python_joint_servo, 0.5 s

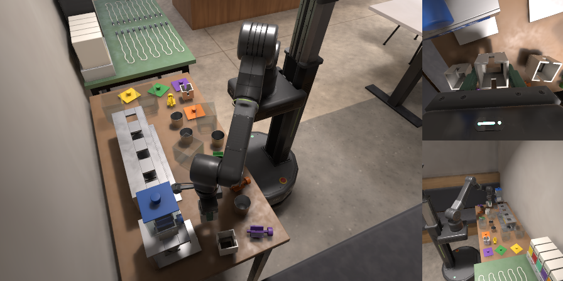R joints -52 62 54 0 64 63, 520 478 110, 0 0 -100, -20 -98 0, 58. Torso joints 475. Base. Camera 652 853 912, -24 -61 -76, -92 39 -1
arm.servo_j([-0.901, 1.087, 0.942, 0.003, 1.112, 1.100])
arm.gripper.move(0.058)
torso.move(0.475)
base.move(0.000, 0.000, 0.000)

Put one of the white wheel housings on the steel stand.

arm.servo_j([-0.787, 0.920, 1.010, 0.001, 1.216, 0.899])
arm.gripper.move(0.047)
